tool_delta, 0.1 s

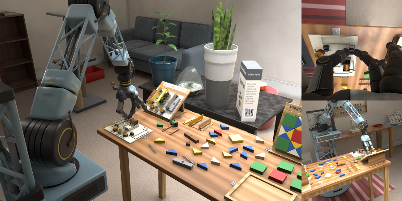R -138 703 1369, 2 100 3, 71 -4 70, 9, tips 0 -18 175, 30 105 171, 0 14 178, -30 106 171. Base. Camera 754, -1 41 91, 100 2 0

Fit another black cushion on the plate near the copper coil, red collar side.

R500501505500500499491t500504499i500500500m500493497r500500500 B500500500
